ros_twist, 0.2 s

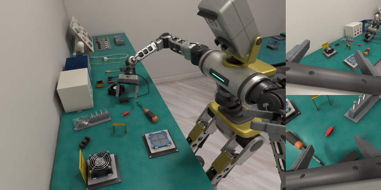R 448 -308 73, 40 62 -67, 83 -56 -2, 100. L 256 286 342, 75 -66 -7, -62 -66 -42, 110. Base. Camera 649 517 694, -28 -76 -59, -93 37 -3

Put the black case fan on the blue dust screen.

right_twist: {linear: {x: 0.039, y: -0.239, z: 0.003}, angular: {x: -0.10, y: 0.04, z: -0.34}}
right_gripper: {position: 0.100}
left_twist: {linear: {x: 0.000, y: 0.000, z: 0.000}, angular: {x: 0.00, y: 0.00, z: 0.00}}
left_gripper: {position: 0.110}
cmd_vel: {linear: {x: 0.000, y: 0.000}, angular: {z: 0.00}}
